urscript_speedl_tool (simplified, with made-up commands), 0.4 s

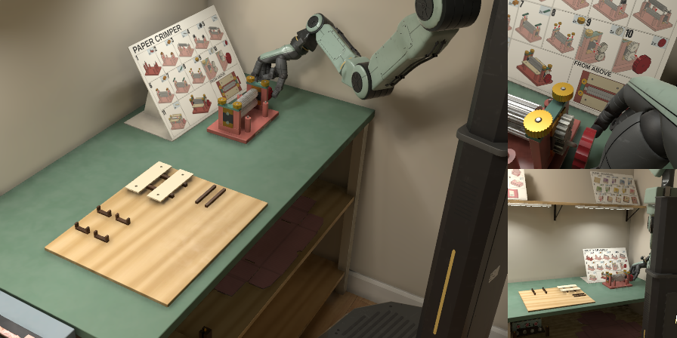R 64 1041 2034, -20 91 -37, -87 0 49, 30, tips 20 22 149, 20 89 150, 8 54 76, -14 51 68. Base. Camera 1099, 1 55 83, 100 -3 0

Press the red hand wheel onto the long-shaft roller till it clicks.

speedl(in_tool([0.004, 0.001, 0.004, 0.02, 0.02, -0.06]), a=5)
rq_move(220)
set_thumb([0.000, 0.000, 0.000])
set_index([0.000, 0.000, 0.000])
set_middle([0.000, 0.000, 0.000])
set_ring([0.000, 0.000, 0.000])
set_base([0.000, 0.000, 0.000])
